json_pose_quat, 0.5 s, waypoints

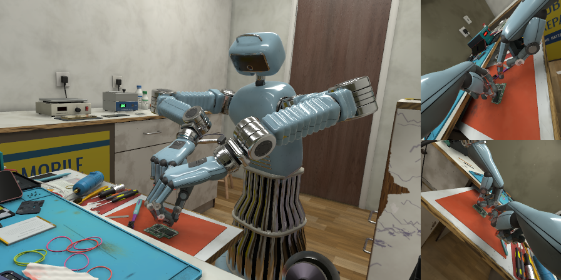R 644 183 38, 4 1 -100, 89 46 4, 0, tips 34 119 85, 32 166 127, 6 62 69, -10 58 63, -22 58 57. L 701 286 41, 1 -1 -100, -84 55 -2, 0, tips 16 -83 125, 25 -93 127, 6 -94 127, -11 -90 122, -28 -93 106. Camera 1018 796 326, -62 -76 -19, -78 62 6
{"right": {"position": [0.644, 0.183, 0.038], "rotation": [0.013, 0.521, 0.854, 0.017], "gripper": 0.000, "thumb": [0.034, 0.119, 0.085], "index": [0.032, 0.166, 0.127], "middle": [0.006, 0.062, 0.069], "ring": [-0.010, 0.058, 0.063], "little": [-0.022, 0.058, 0.057]}, "left": {"position": [0.701, 0.286, 0.041], "rotation": [0.003, -0.475, 0.880, -0.010], "gripper": 0.000, "thumb": [0.016, -0.083, 0.125], "index": [0.025, -0.093, 0.127], "middle": [0.006, -0.094, 0.127], "ring": [-0.011, -0.090, 0.122], "little": [-0.028, -0.093, 0.106]}}

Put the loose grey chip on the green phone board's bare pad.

{"right": {"position": [0.647, 0.196, 0.010], "rotation": [0.013, 0.508, 0.861, 0.022], "thumb": [0.035, 0.119, 0.086], "index": [0.032, 0.167, 0.128], "middle": [0.006, 0.062, 0.070], "ring": [-0.009, 0.059, 0.063], "little": [-0.021, 0.058, 0.057]}, "left": {"position": [0.712, 0.282, 0.040], "rotation": [0.002, -0.306, 0.952, -0.014], "thumb": [0.016, -0.085, 0.124], "index": [0.024, -0.090, 0.126], "little": [-0.027, -0.093, 0.106]}}
